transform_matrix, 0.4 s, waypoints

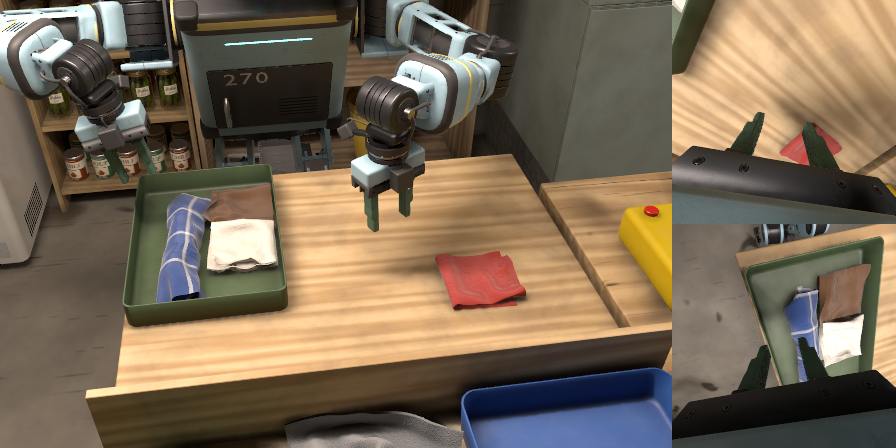R 416 -256 132, 1 23 -97, 0 97 23, 40. L 588 163 116, -1 5 -100, -44 90 4, 54. Base. Camera 1494 -39 832, -78 10 -62, 14 99 -1
right matrix: -1.000 -0.003 0.005 0.416 -0.002 0.974 0.228 -0.256 -0.006 0.227 -0.974 0.132; gripper: 0.040
left matrix: -0.900 -0.436 -0.006 0.588 -0.435 0.899 0.046 0.163 -0.015 0.044 -0.999 0.116; gripper: 0.054
base: 0.000 0.000 0.000

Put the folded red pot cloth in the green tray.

right matrix: -1.000 -0.003 0.005 0.416 -0.002 0.974 0.227 -0.256 -0.006 0.227 -0.974 0.132
left matrix: -1.000 0.007 -0.004 0.649 0.007 0.999 0.035 0.270 0.005 0.035 -0.999 0.048
